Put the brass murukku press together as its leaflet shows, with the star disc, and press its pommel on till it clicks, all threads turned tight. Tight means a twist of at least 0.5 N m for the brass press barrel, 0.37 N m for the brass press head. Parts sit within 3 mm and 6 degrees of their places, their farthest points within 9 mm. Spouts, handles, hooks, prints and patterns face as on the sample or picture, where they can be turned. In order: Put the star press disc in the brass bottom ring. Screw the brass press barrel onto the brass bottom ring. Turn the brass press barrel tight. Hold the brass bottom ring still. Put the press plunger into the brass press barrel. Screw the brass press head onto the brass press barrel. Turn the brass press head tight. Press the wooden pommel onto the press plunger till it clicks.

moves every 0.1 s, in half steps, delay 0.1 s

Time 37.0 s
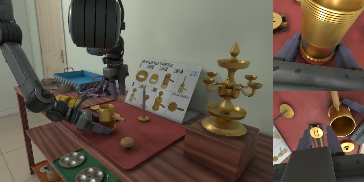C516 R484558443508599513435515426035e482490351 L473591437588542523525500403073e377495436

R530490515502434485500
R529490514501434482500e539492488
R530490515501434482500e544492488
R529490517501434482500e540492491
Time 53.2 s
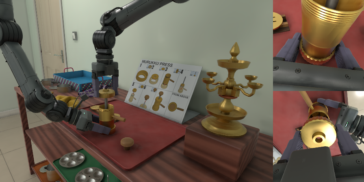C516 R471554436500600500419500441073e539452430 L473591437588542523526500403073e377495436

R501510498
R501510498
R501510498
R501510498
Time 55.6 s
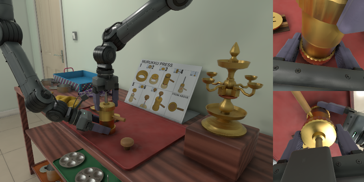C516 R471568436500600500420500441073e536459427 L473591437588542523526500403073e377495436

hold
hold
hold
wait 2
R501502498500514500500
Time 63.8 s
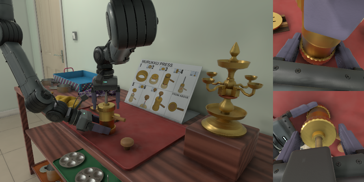C516 R471569436500600500598500522084e500490357 L473591437588541523526500403073e377495436

R500500500500392500500
R502502501500392500500
R498502499499394502500
R501500498498394499500
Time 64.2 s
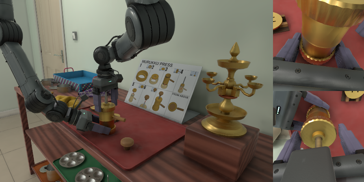C516 R471569436500600500550500587084e511489367 L473591437588541523526500403073e377495436

R500500500500392500500
R500500500499394502500
R500500500500396500500
R500500500500410500500
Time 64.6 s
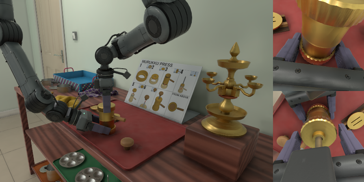C516 R471569436500600500470500595084e522486379 L473591437588541523526500403073e377495436

R501500498500428500500
R500500500500450500500
R500500500500468500478
R500500500499482502500
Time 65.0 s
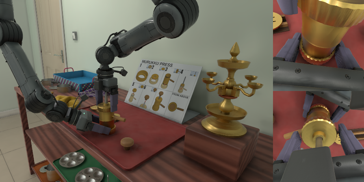C516 R471569436500600500424500565084e528482386 L473591437588541523526500403073e377495436

R500500500499492502500
hold
hold
hold
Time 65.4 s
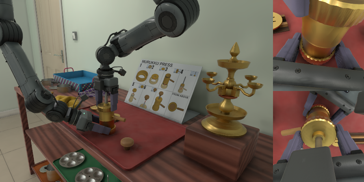C516 R471569436500600500418500558073e529481388 L473591437588541523526500403073e377495436

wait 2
R500502500500516500500
R500502500500534500500
R500502500500554500500
R500502500500572500500
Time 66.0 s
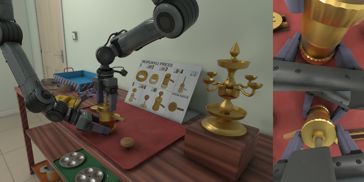C516 R471569436500600500429500571073e528482386 L473591437588542523526500403073e377495436

R500502500500588500500
R500502500500598500500
R500502500498602499500
R500502500498604499500
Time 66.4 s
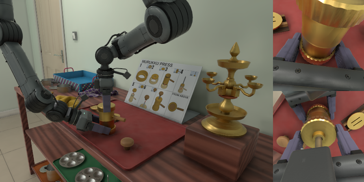C516 R471569436500600500489500599073e522486378 L473591437588542523526500403073e377495436

R500502500500604500500e443516446
R500502500500604500500
R500502500500604500500
R500502500500604500500
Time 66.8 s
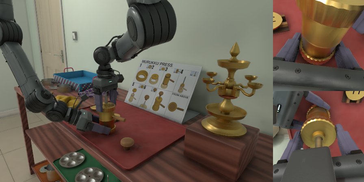C516 R471569436500600500563500577073e510489366 L473591437588542523526500403073e377495436

R500502500500602500500
R500502500500602500500
R500502500500604500500
R500502500500604500500
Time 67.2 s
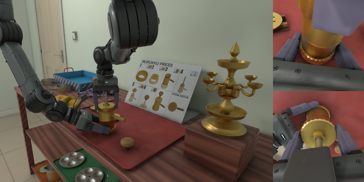C516 R471569436500600500599500511073e500490357 L473591437588542523526500403073e377495436

R500502500500602500500
R500502500500600500500
R500502500500594500500
R502502501500586500500
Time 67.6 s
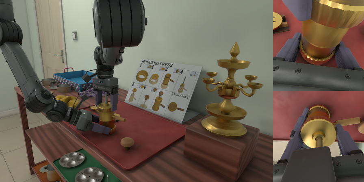C516 R471569436500600500579500438073e493489352 L473591437588542523526500403073e377495436

R502502501500570500500
R502502501500558500500
R502502501500554500500
R502502501500554500500
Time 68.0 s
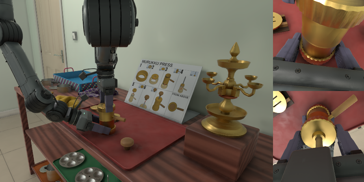C516 R471569436500600500538500408073e489489351 L473591437588542523526500403073e377495436

R502502501500554500500
R502502501500552500500
R502502501500552500500e493500500
R502502501500552500500
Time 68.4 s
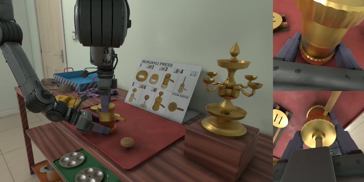C516 R471569436500600500498500400073e485489350 L473591437588542523526500403073e377495436

R500502500501552498500
R500502500501552498500
R500502500500554500500
R500502500500554500500
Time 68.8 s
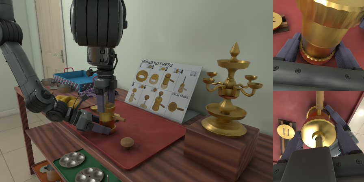C516 R471569436500600500460500408073e483489351 L473591437588542523525500403073e377495436

R500502500500554500500
R500502500500554500500
R500502500500556500500
R500500500500496500500 L500500500500500500500
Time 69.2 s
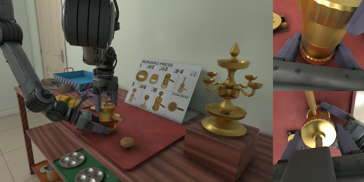C516 R471569436500600500430500429073e479490351 L473591436589542521523500403073e377495437

hold
L500500500500496500500
hold
hold
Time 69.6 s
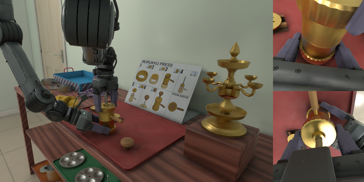C516 R471569436500600500433500425073e479490351 L473591436588541522524500403073e377495437

R500500500500508500500
R500500500500518500500
R500500500500522500500
R500500500500522500500
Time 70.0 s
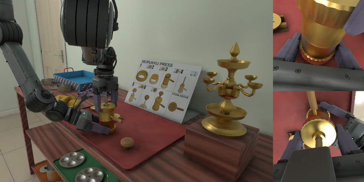C516 R471569436500600500428500430073e479490352 L473591436589541521523500403073e377495437

hold
R500500500500512500500
hold
hold
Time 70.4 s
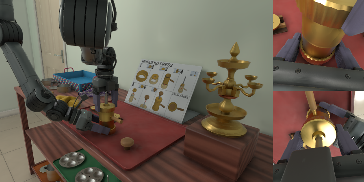C516 R471569436500600500425500434073e478490352 L473591436589541519521500402073e376495438

R500500500500508500515
hold
hold
hold
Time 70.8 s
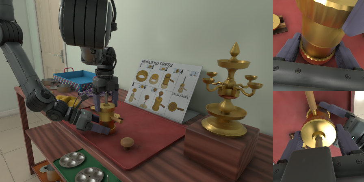C516 R471569436500600500425500434082e478490352 L473591436589541519522500402073e376495438

hold
hold
R499500502500502500500
hold
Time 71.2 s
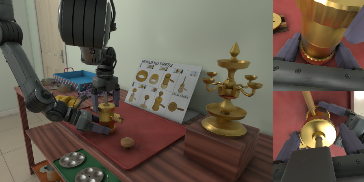C516 R471569436500600500423500436088e477490352 L473591436588541522524500403073e377495436

hold
hold
R500486500
R502470501
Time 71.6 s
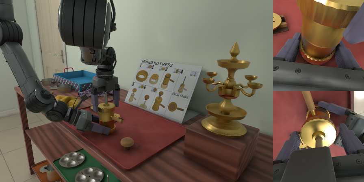C516 R471569436500600500423500437088e477490352 L473591436589541522524500403073e377495436

R503446499
R503426495500498500477
R515436474501488498500
R526460455502474497500
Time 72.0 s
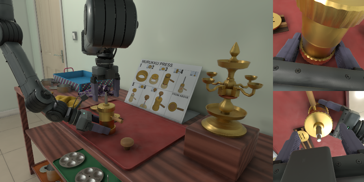C516 R472556435500600501424501435088e489489352 L473591436589541522524500403073e377495436

R528494447506456494500
R531522451509442489500
R529534450508434486500e516458436
R531536454506434485500e539458449
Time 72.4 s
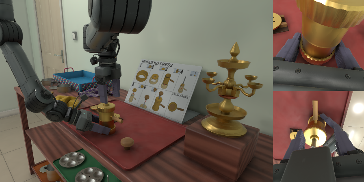C516 R478556424505600506452508413065e495483339 L473591436589541522524500403073e377495436

R530538453505434484500e561460466
R529536454505434484500e576462484
R530536453503434483500
R529536454502436480500
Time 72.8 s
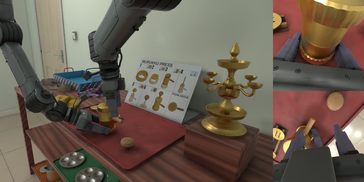C516 R485564413512598514503514401065e508474331 L473591436588541522524500403073e377495436

R529540454500436479500
R527542458499436478500
R523546465497438477500
R518550473497442477500
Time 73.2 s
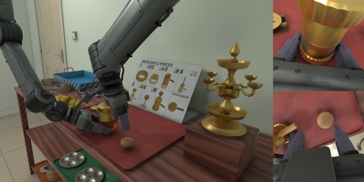C516 R491573404519596522552509415065e520469333 L473591436589541522524500403073e377495436

R511542485498456483500
R503528495498472487500
R500514500500486493500
hold
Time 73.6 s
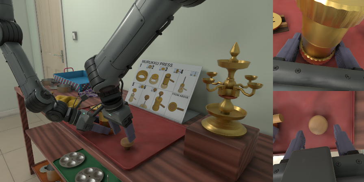C516 R493581401524593527575500434065e520471336 L473591436588541522524500403073e377495436

hold
hold
R503506502
R507516504
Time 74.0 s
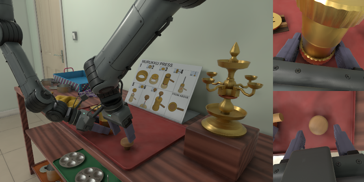C516 R493582401524593527575500434065e520471336 L473591436589541522524500403073e377495436

R510530510e499512518
R511538513
R511534513
R508528507499500502460
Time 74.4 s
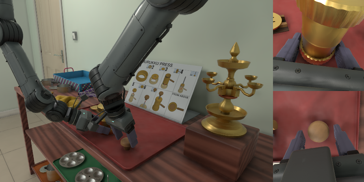C516 R495588403524593527575500434065e519474339 L473591437589541522524500403073e377495436

R508518507500500500460
R504512505500500500460
R500506500500500500460
R503502499500500500460
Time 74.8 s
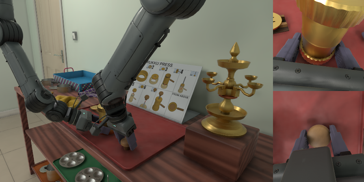C516 R496592405523593527575500434047e518476341 L473591437588541522524500403073e377495436

R502502501498500499490
R502502501498500499490
R503502499500500500490
hold
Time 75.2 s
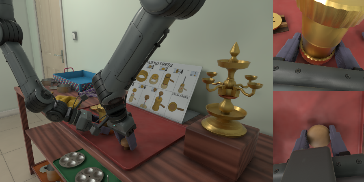C516 R496592405524593527575500434046e518476341 L473591437588541522524500403073e377495436

hold
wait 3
R500490500
R500472500
R501444498500492500500
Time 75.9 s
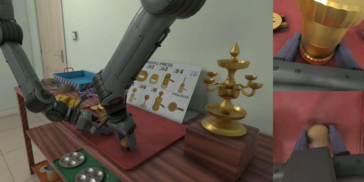C516 R496591405524593527575500434046e518475341 L473591437588541522524500403073e377495436

R500420500499484502500
R496406507499478502500
R488402516498476499500e548458493
R478408531498474499500
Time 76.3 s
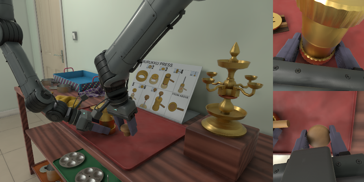C516 R495575405520594529582500442046e526467337 L473591437588541522524500403073e377495436

R466418547500474500500
R455430562500474500500
R448440569500474500500
R445446575502474501500
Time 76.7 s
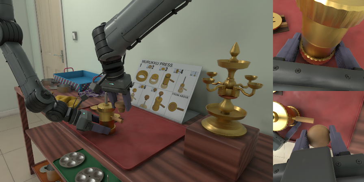C516 R488557414514594531591500459046e531465338 L473591437588541522524500403073e377495436

R446448573502474501500
R448452569502476501500
R452462563503478499500
R466486543501484498500
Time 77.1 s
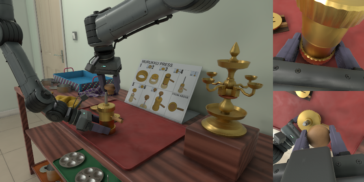C516 R476545431507594534598501478046e526474346 L473591437588541522524500403073e377495436

R484506523
R495508509500498500500
hold
hold
